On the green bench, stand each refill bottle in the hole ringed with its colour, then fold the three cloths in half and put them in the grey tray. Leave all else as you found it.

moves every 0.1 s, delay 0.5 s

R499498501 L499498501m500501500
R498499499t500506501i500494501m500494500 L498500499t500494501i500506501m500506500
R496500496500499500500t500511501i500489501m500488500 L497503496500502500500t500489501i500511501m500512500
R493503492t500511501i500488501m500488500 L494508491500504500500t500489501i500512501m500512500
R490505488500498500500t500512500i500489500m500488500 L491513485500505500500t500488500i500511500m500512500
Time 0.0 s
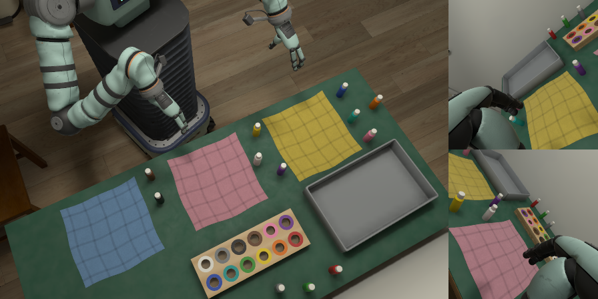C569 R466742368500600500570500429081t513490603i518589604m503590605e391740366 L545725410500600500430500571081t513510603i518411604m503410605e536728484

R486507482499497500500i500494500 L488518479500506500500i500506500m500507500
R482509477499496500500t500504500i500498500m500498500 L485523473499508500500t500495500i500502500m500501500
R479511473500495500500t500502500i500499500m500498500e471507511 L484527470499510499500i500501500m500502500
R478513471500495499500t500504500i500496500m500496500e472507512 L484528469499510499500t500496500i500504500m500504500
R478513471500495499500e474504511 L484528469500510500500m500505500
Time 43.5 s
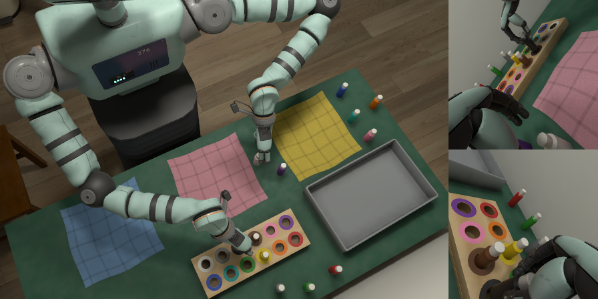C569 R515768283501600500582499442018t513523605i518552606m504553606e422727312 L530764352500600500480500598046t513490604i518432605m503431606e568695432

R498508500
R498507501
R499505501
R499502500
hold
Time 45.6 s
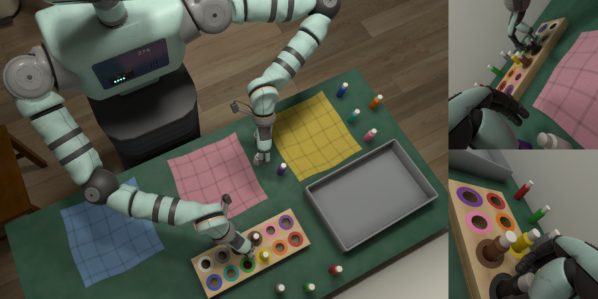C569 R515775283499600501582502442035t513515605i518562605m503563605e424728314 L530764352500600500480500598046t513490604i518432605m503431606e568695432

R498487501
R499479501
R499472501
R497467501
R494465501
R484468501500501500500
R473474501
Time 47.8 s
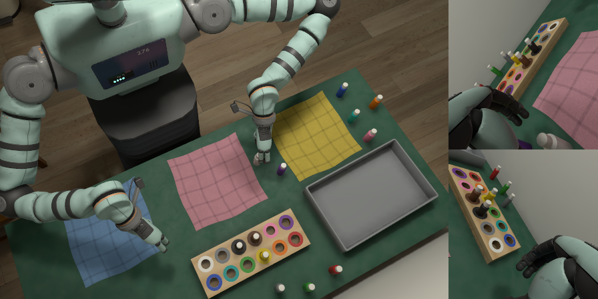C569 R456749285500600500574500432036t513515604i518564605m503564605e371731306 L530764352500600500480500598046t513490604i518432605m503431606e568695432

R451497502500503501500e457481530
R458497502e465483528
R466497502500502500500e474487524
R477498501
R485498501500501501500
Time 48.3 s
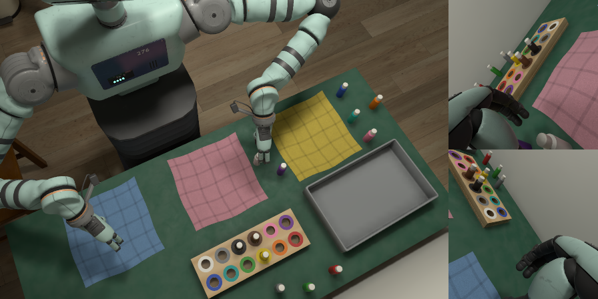C569 R427747286500600500569500428036t513515604i518564605m503564605e343725316 L530764352500600500480500598046t513490604i518432605m503431606e568695432

hold
R498499501
hold
hold
hold
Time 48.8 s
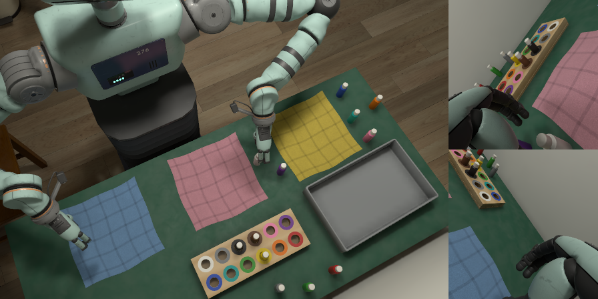C569 R409746287500600500567500426036t513515604i518564605m503564605e326718330 L530763352500600500480500598046t513490604i518432605m503431606e568695432

hold
R500499501
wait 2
L500502500500499500500
L500507500
R500499501 L500513500
L499518500e499513496
L500520500e499513496
L500519501
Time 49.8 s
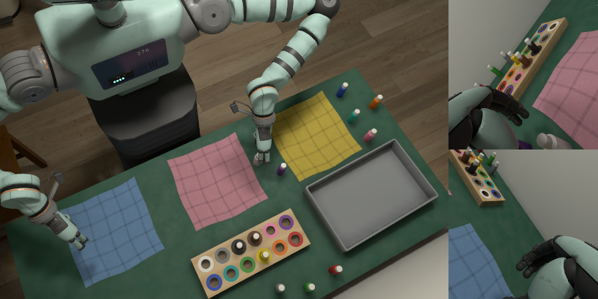C569 R408747287499600500567500426036t513515604i518564605m503564605e325717331 L530764352500600500480500598046t513490604i518432605m503431606e568695432

L500514501
R500498501 L499509501
L499504501
hold
hold
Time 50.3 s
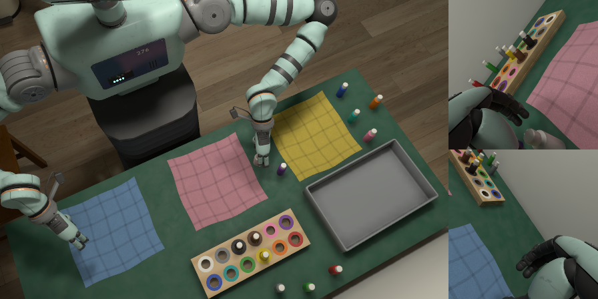C569 R408747287499600500567500426036t513515604i518564605m503564605e325717332 L530772351500600500479500598046t513490604i518432605m503431606e567701430

Lt500494500i500505500m500505500
hold
Li500505500m500506500
L500499501t500496500i500505500m500506500
Lt500496500i500505500m500506500
Lt500496500i500504500m500506500
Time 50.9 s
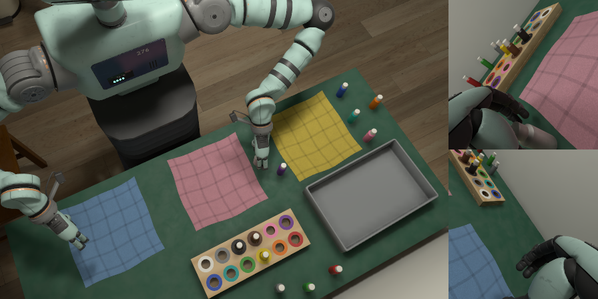C569 R408747287499600500567500426036t513515604i518564605m503564605e325717331 L530777351500600500479500598046t513490604i518432605m503431606e567705430

Lt500496500i500504500m500506500
Lt500496500i500504500m500506500
Lt500496500i500504500m500506500
Lt500495500i500504500m500506500
Lt499500500i500504500m500501499
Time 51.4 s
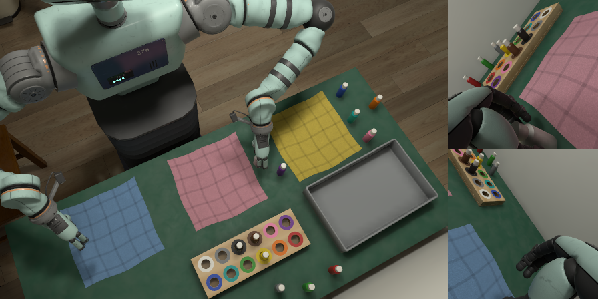C569 R408747287499600500567500426036t513515604i518564605m503564605e325717331 L530777351500600500479500598031t513483605i518439605m503440606e567705430

Lt500501500i500504500
hold
Lt500492498i500501499m501504499
Lt501487497i499503499m501505499
Lt501490498i499502499
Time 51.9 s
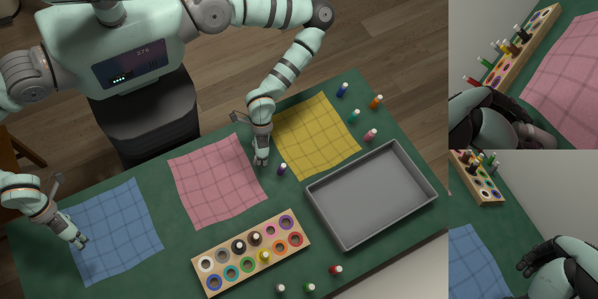C569 R408747287499600500567500426036t513515604i518564605m503564605e325717331 L530777351500600500479500598020t513479605i518445605m503447606e567705430

Lt500491498i499504499
Lm500505498
Lt500491498
hold
Lm500505498
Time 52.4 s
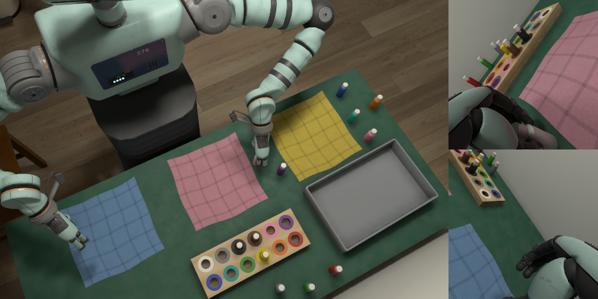C569 R408747287499600500567500426036t513515604i518564605m503564605e325717331 L530777351500600500479500598018t513478604i518447605m503448605e567705430

L500496501t500490498
L500492501i500505499
L499484501m501506498
L499476501i500505498
L500470499
L499466498
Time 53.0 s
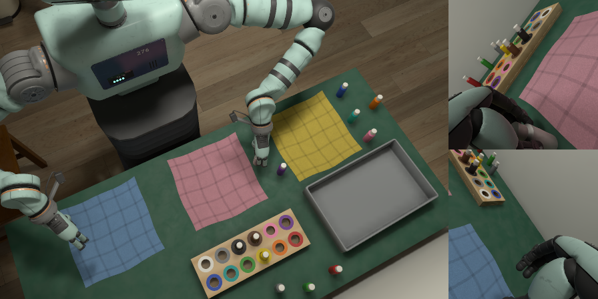C569 R408747287499600500567500426036t513515604i518564605m503564605e325717331 L530777351500600500479500598018t513478604i517447605m503448605e567705430

L495466492t500489497
L490471482500501500500m500506498
L485480470500503500500t500488497i500505499
L481491461500504500500
L478497457500504500500e495519450
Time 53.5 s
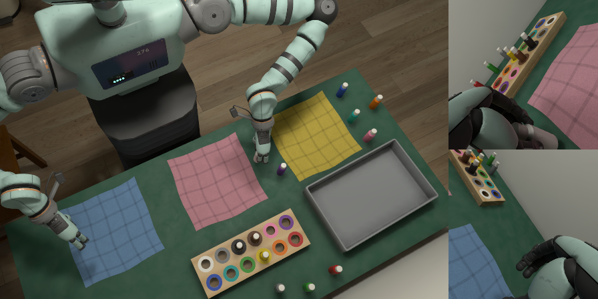C569 R408747287499600500567500426036t513515604i518564605m503564605e325717331 L530767351500600500479500598018t513478605i518447605m504448606e568698431

L477498456500504500500e491516449
L477498457499504499500e487514451
L477497457499504499500
L477498457499504500500
L477498456499503500500
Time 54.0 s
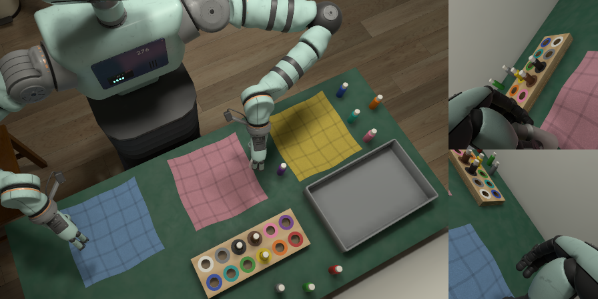C569 R408747287499600500567500425036t513515604i518564605m503564605e325717331 L524755339500600500482500598017t513477605i518447605m503448606e568698417

L478498456499503500500
L478499456499504500500
L478499456499504500500
L478498457499504500500
L479499458499504500500m500507497
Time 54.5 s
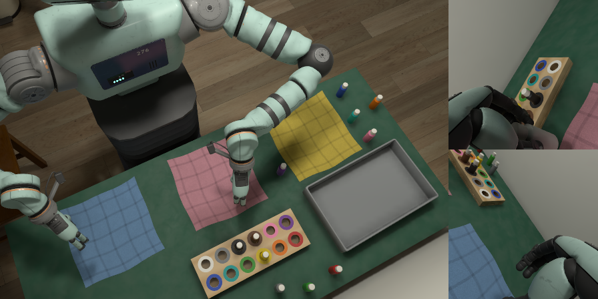C569 R408747287499600500567500425036t513515604i518564605m503564605e325717331 L511755314501600501490499600017t513477605i518447605m503448606e561705391

L480500459499504500500
L483504464
L488512473499502500500
L493519484
L497523493
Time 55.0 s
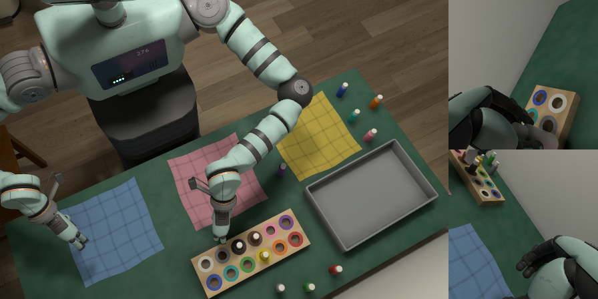C569 R408747287499600500567500425036t513515604i518564605m503564605e325717331 L498755289501600501497499600017t513477605i518447605m503448606e546708369

L500521498
L501515500
L501508501
hold
L500499502499500500500
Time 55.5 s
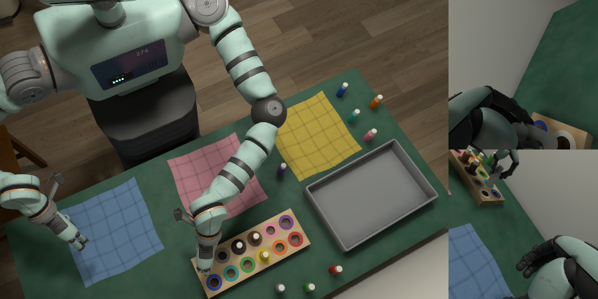C569 R408747287500600500567500426036t513515604i518564605m503564605e325717331 L490760271501600502503498600017t513477605i518447605m503448606e530710357

L501499502
hold
L501500501
L501502501500500499500
L501504502
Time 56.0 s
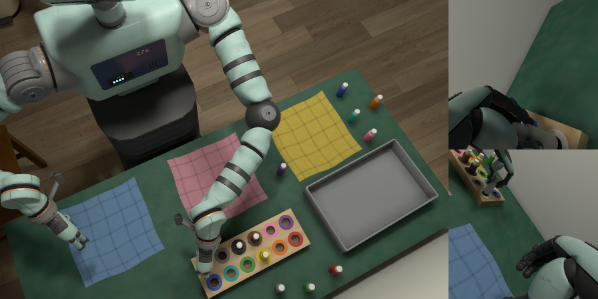C569 R408747287500600500567500426036t513515604i518564605m503564605e325717332 L489767270501600501502499600017t513477605i518447605m503448606e527714357

L501506502500500499500
L500508502
L500509502
L501508501
L501507501
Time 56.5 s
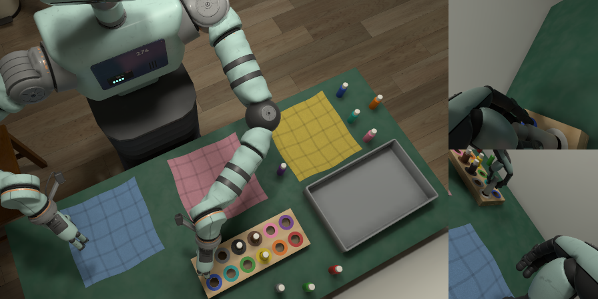C569 R408747287500600500567500426036t513515604i518564605m503564605e325717331 L490768270502600500502500600017t513477605i518447605m503448606e527714358

L500504502
hold
hold
Lm501508496
hold
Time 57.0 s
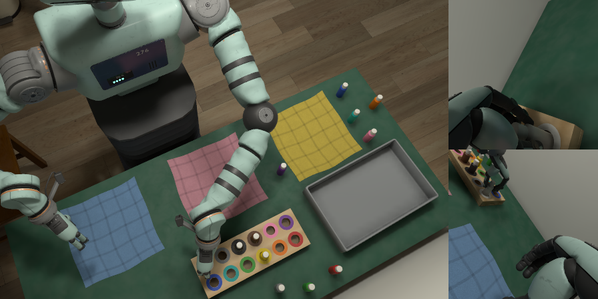C569 R408747287500600500567500426036t513515604i518564605m503564605e325717331 L490773271502600501502499600017t513477605i518447605m503448606e526717358

Lt500494499i500502500m501504499
Lt500499500i500499500m500500501
Lt500501500m500499500
Lt500501500i500498500m499498500
Lt500502500i500498500m500498500
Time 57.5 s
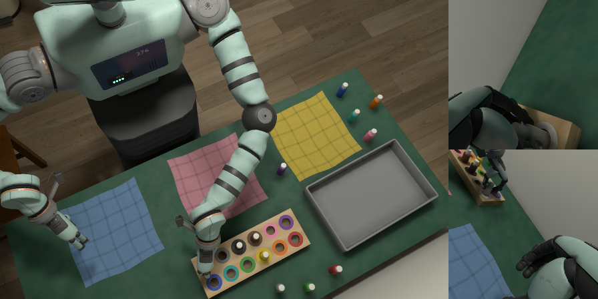C569 R408747287500600500567500426036t513515604i518564605m503564605e325717331 L490775271502600501502499600017t513477605i518447605m503448605e525717358

Lt500502500i500497500m500497500
Lt500508500i500492500m500490500
Lt500505499m500491499
hold
hold
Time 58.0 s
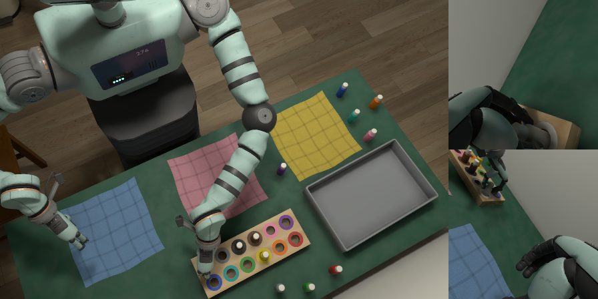C569 R408747287500600500567500426036t513515604i518564605m503564605e325717331 L490775271502600501502499600021t513479605i518446605m503447606e525717358

Lm501499500
hold
hold
Li499499500
hold
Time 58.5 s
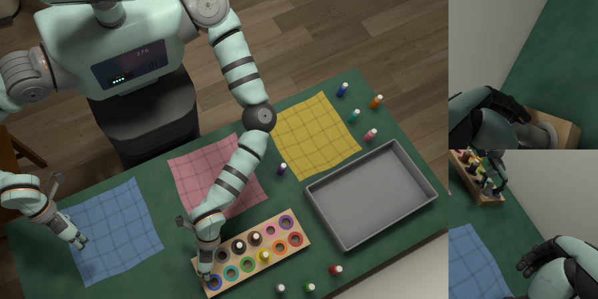C569 R408747287500600500567500426036t513515604i518564605m503564605e325717331 L490775271502600501502499600035t513485604i518438605m503437605e525717358

hold
L501494501
L501487501
L500478501e504487497
L501470502
L502466504
L504466506
L512474516500498500500
L522483527500496500500
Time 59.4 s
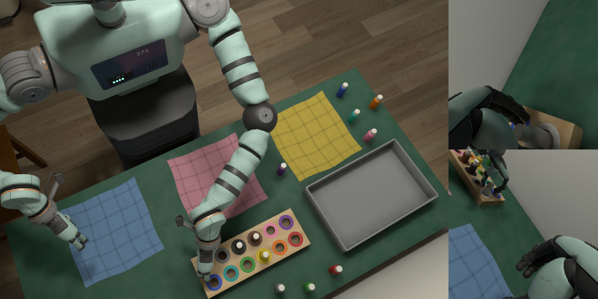C569 R408747287500600500567500426036t513515604i518564605m503564605e325717331 L490773271502600500503499600036t513485604i517436605m504436605e526716358

L529491536501496501500
L533497541501495501500t500503501i500497500m500497500
L534500543500495501500t500505501i500495500m500495500
L534500543500495501500e533496538
L534500543501494500500
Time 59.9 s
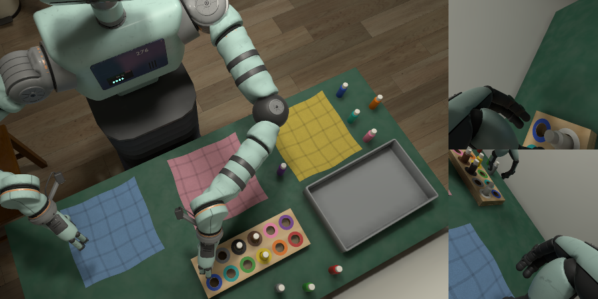C569 R408747287500600500567500426036t513515604i518564605m503564605e325717332 L492757274503600500501500600036t513485604i517436605m504436605e533708359

L534501543501494500500
L535500542501495500500
L535500542501495501500
L534500543501494501500
L534500543500494500500
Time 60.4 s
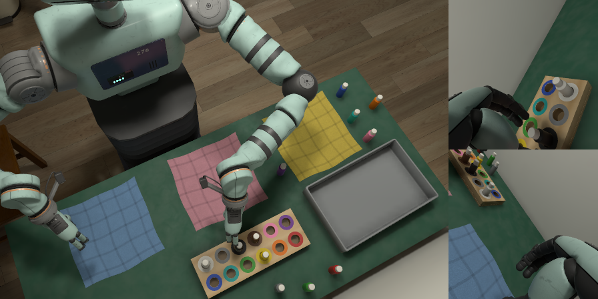C569 R408747287500600500567500426036t513515604i518564605m503564605e325717332 L509755295501600499492501600044t513489605i517432605m504432605e553707378

L534501543500495500500
L534501542501495501500
L532501540501495501500
L528502536500495500500
L520510526
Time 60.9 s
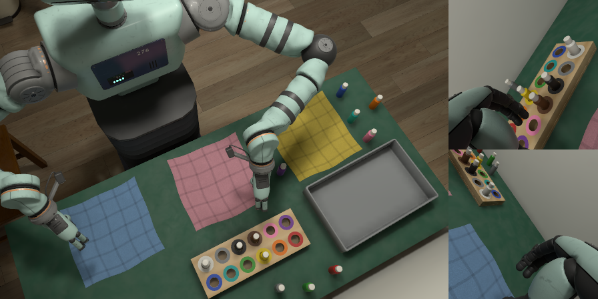C569 R408747287500600500567500426036t513515604i518564605m503564605e325717332 L528755317501600500482500598046t513490605i517431605m504431605e565703402

L512517516501499500500
L506517507501499500500
L502512502
L500506501
hold
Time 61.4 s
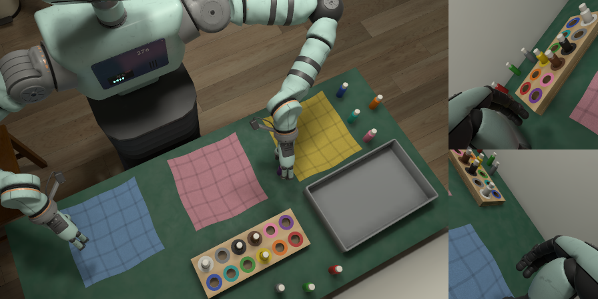C569 R408746287500600500567500426036t513515604i518564605m503564605e325717332 L545756339500600500472500596046t513490605i517431605m504431605e568692427

hold
hold
hold
hold
hold
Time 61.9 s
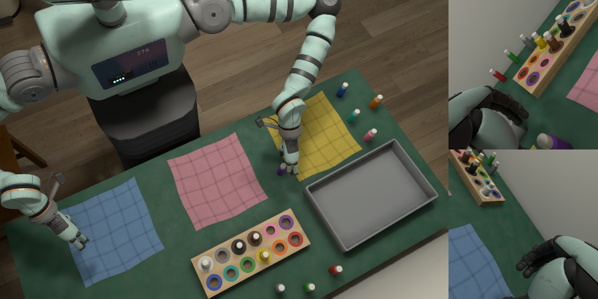C569 R408747287499600500567500426036t513515604i518564605m503564605e325717331 L549764343500600501471499596046t513490605i517431605m504431605e568694431

L500499500
hold
L499498500
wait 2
L499503501499500500500
L499507502
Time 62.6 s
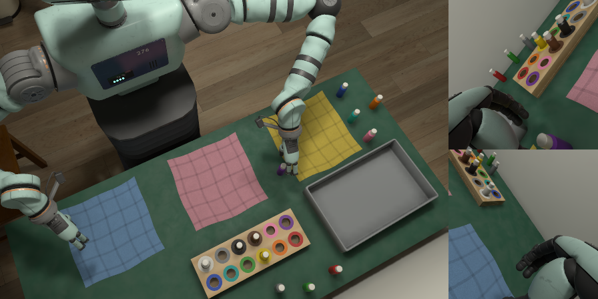C569 R408747287499600500567500426036t513515604i518564605m503564605e325717331 L549764343500600501471499596046t513490605i517431605m504431605e568694430

L499512502
L499517501
L500519501e499512495
L500518501
L500514501
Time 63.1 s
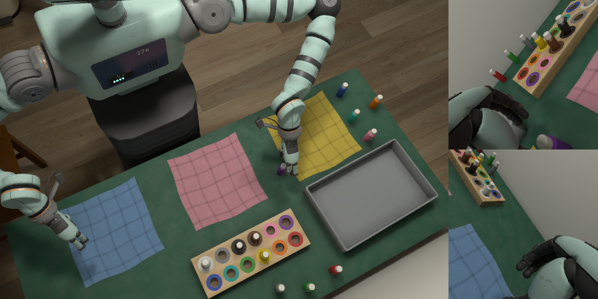C569 R408747287499600500567500426036t513515604i518564605m503564605e325717331 L549765343500600500471500596046t513490605i517431605m504431605e568695430

L499509501
hold
L500500501
hold
hold
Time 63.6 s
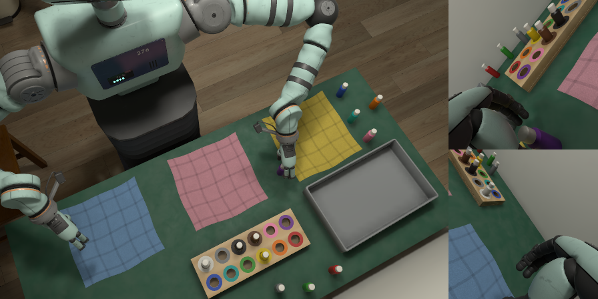C569 R408747287499600500567500426036t513515604i518564605m503564605e325717331 L549774343500600500471500596046t513490605i517431605m504431605e567701429

Lt500496500i500503500m500503500
Lt500494500i500505500m500505500
Lm500505500
Lt500495500i500505500m500505500
Lt500495500i500505500m500505500
Lt500495500i500505500m500505500
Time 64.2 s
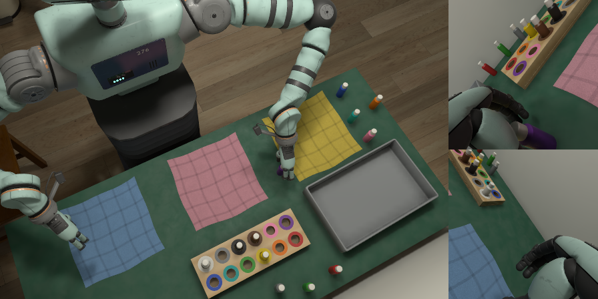C569 R408747287499600500567500426036t513515604i518564605m503564605e325717331 L549777343500600500471500596046t513490605i517432605m504431605e567703429

Lt499495500i500505500m500505500
Lt499494499i500505500m500505500
Lt500494499i500505500m500505500
Lt500495500i500505500m500505500
Lt500501500i500502500m500501500
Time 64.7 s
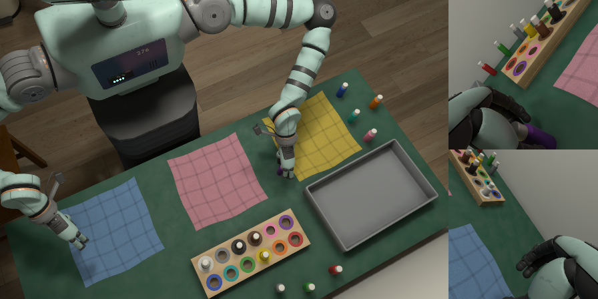C569 R408747287499600500567500426036t513515604i518564605m503564605e325717331 L549777343500600500471500596030t513482605i517439605m504439605e567703429

Lt500496499i500503499m500501499
Lt501491497i500504498
Lt501488497i500506498m500503499
Lt501493498i500503499m500502499
Li500505499m500503499
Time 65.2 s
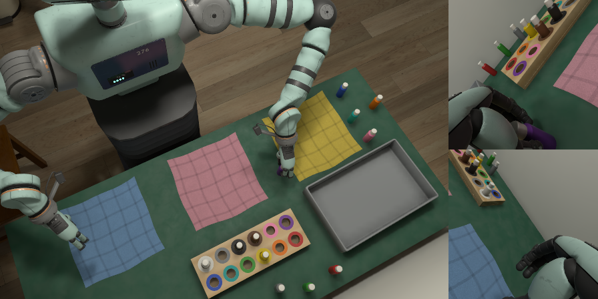C569 R408747287499600500567500426036t513515604i518564605m503564605e325717331 L549777343500600500471500596020t512477605i517445606m504445606e567703429

hold
hold
L500494501
L500489501
L499481500
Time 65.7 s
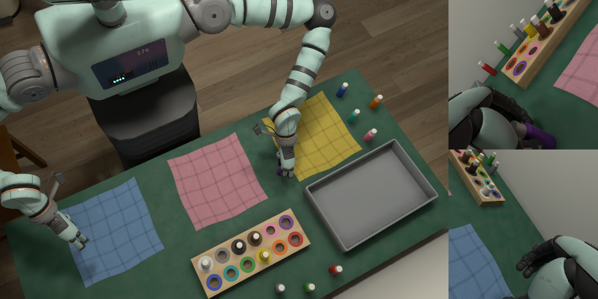C569 R408747287499600500567500426036t513515604i518564605m503564605e325717331 L549777343500600500471500596018t513476604i518445605m504445605e567703429

L499474500
L500470497
L500469491
L500475479
L500483467
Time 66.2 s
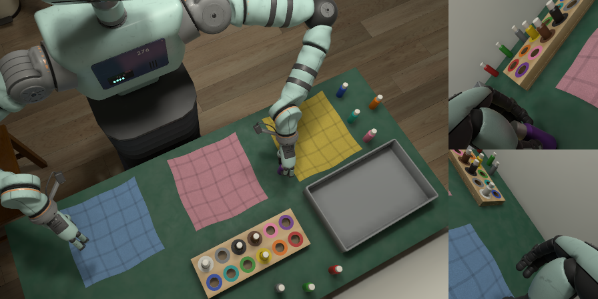C569 R408747287499600500567500426036t513515604i518564605m503564605e325717331 L549774343500600500471500596018t513476604i518446605m504445605e567701429

L501491459
L500496454499500499500
L500498453t500492498m500503499
L500499455t500491498i499506499e492511459
L500502460t501490497i499506498m500504499
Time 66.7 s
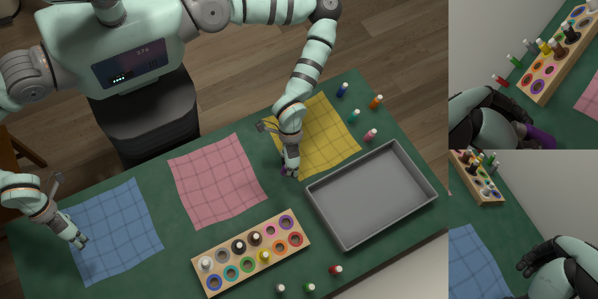C569 R408746287499600500567500425036t513515604i518564605m503564605e325717331 L549760336500600500471500596018t513476604i518446605m504445605e568695427

L501506466
L501512477i500507498
L500517486t501490498
L500515494
L500510499
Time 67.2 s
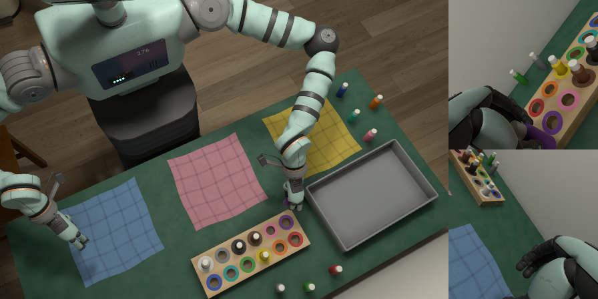C569 R408747287499600500567500425036t513515604i518564605m503564605e325717331 L549759311500600500471500596018t512476604i518446605m503445605e566702405

L500505501t500493498i500504499m500503499
hold
hold
hold
L501500502499500500500
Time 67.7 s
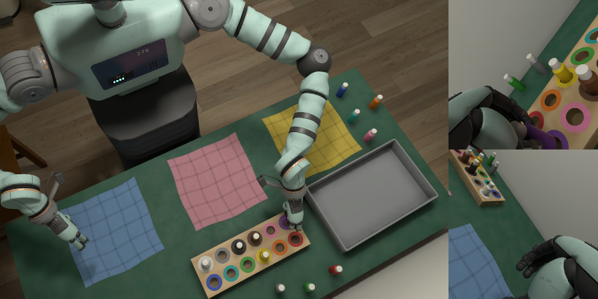C569 R408747287500600500567500426036t513515604i518564605m503564605e325717332 L549766301500600500471500596018t513476604i518446605m503445605e562708395

L501503502
L500506502
L500508501
L500509501
L500508501
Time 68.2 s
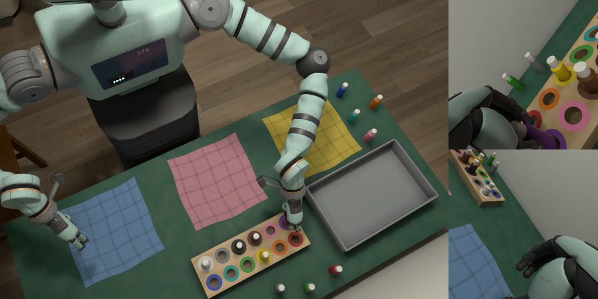C569 R408747287500600500567500426036t513515604i518564605m503564605e325717332 L549768301501600499471501596018t512476604i518446605m503445605e561709395

L500507501
L499506501
hold
L500500501
hold
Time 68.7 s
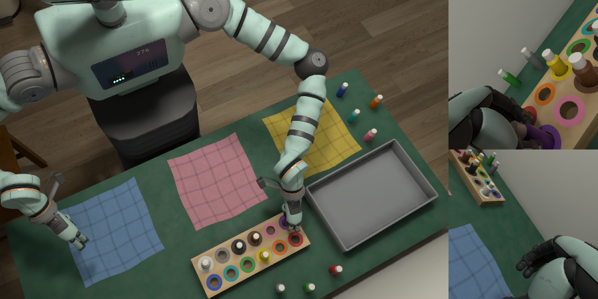C569 R408747287500600500567500426036t513515604i518564605m503564605e325717332 L550772301501600499471501596018t512476604i518446605m503445605e561711395

hold
Lt500494499i499503499m501502499
Lt500498500i500501500m500501500
Lt500501500i500499500m500499500
Lt500501500i500499500
Lt500502500i500498500m500498500
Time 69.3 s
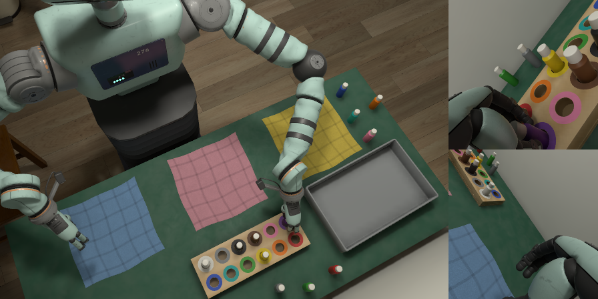C569 R408747287500600500567500426036t513515604i518564605m503564605e325717332 L550775301501600499471502596018t512476604i518446605m503445605e560713395

Lt500502500i500497500m500497500
Lt500505500i500493500m500494500
Lt500506500i500493500m500493500
Lm500495500
hold
